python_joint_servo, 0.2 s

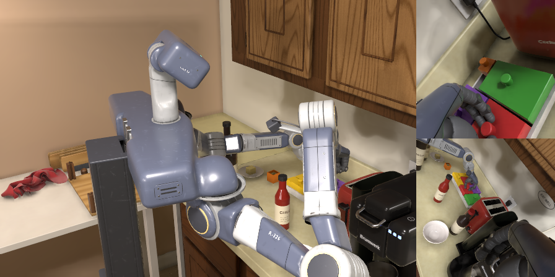R joints 64 93 -38 115 110 -98 14, 349 -179 416, 0 0 -100, 69 72 0, 22, tips 15 29 124, 24 65 125, 6 66 125, -10 40 66, -21 39 59. L joints 44 64 -71 47 70 -50 -19, 664 347 63, -2 0 -100, -97 25 1, 17, tips 14 -31 124, 24 -62 125, 6 -64 125, -10 -43 56, -22 -42 51. Torso joints 718. Base. Camera -173 -1075 971, 25 89 -39, 96 -29 -5
right.servo_j([1.114, 1.628, -0.665, 2.014, 1.919, -1.704, 0.250])
right.gripper.move(0.022)
right.move_thumb(0.015, 0.029, 0.124)
right.move_index(0.024, 0.065, 0.125)
right.move_middle(0.006, 0.066, 0.125)
right.move_ring(-0.010, 0.040, 0.066)
right.move_little(-0.021, 0.039, 0.059)
left.servo_j([0.768, 1.115, -1.234, 0.825, 1.217, -0.881, -0.328])
left.gripper.move(0.017)
left.move_thumb(0.014, -0.031, 0.124)
left.move_index(0.024, -0.062, 0.125)
left.move_middle(0.006, -0.064, 0.125)
left.move_ring(-0.010, -0.043, 0.056)
left.move_little(-0.022, -0.042, 0.051)
torso.move(0.718)
base.move(0.000, 0.000, 0.000)

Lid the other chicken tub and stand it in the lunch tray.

right.servo_j([1.114, 1.626, -0.666, 2.013, 1.918, -1.704, 0.248])
right.move_thumb(0.015, 0.028, 0.125)
right.move_index(0.024, 0.064, 0.125)
left.servo_j([0.771, 1.116, -1.236, 0.833, 1.213, -0.886, -0.321])
left.gripper.move(0.020)
left.move_thumb(0.015, -0.029, 0.124)
left.move_index(0.024, -0.064, 0.125)
